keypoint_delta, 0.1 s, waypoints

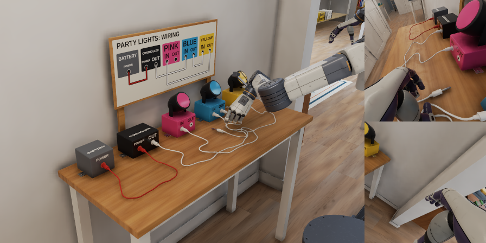R 847 408 1854, 0 100 0, -74 0 67, 96, tips 15 -12 123, 21 106 124, 4 106 125, -13 107 122, -28 104 102. L 212 663 1411, -31 92 22, 53 -3 85, 17, tips 17 -25 106, 17 -69 108, 7 -43 74, -10 -40 66, -21 -40 59. Base. Camera 1519, 0 43 90, 100 -1 0

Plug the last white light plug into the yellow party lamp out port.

R500500500 L490510500498500496502500504t500497499i500503498m500500498r500500499l500500500 B500500500
